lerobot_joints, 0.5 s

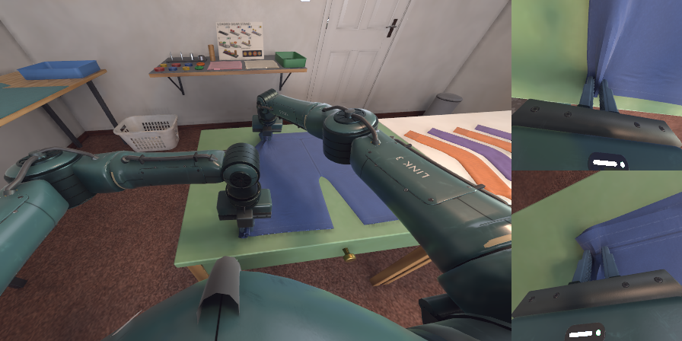R joints 88 3 -106 25 -91 61 -144, 731 -150 155, 42 -8 -91, -17 -99 1, 21. L joints 81 13 -89 111 82 -92 93, 332 -22 152, 1 -1 -100, -9 -100 0, 11. Torso joints 202. Base. Head -9 43. Camera 110 -12 553, 72 -11 -68, -15 -99 0
{"right_j1.pos": 88.4, "right_j2.pos": 2.6, "right_j3.pos": -106.1, "right_j4.pos": 24.8, "right_j5.pos": -90.9, "right_j6.pos": 61.0, "right_j7.pos": -144.0, "right_grip.pos": 19, "left_j1.pos": 81.3, "left_j2.pos": 12.9, "left_j3.pos": -88.5, "left_j4.pos": 111.3, "left_j5.pos": 81.5, "left_j6.pos": -92.4, "left_j7.pos": 92.7, "left_grip.pos": 10, "t1.pos": 202.1, "forward.pos": 0.0, "left.pos": 0.0, "turn_left.pos": 0.0, "pan.pos": -8.5, "tilt.pos": 43.1}

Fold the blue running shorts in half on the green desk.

{"right_j1.pos": 88.3, "right_j2.pos": 4.0, "right_j3.pos": -106.4, "right_j4.pos": 26.3, "right_j5.pos": -91.2, "right_j6.pos": 60.7, "right_j7.pos": -143.7, "right_grip.pos": 9, "left_j1.pos": 81.1, "left_j2.pos": 12.9, "left_j3.pos": -88.8, "left_j4.pos": 111.1, "left_j5.pos": 81.5, "left_j6.pos": -92.4, "left_j7.pos": 92.6, "left_grip.pos": 5, "t1.pos": 201.7, "forward.pos": -0.2, "left.pos": -0.1, "turn_left.pos": 0.0, "pan.pos": -8.5, "tilt.pos": 43.1}
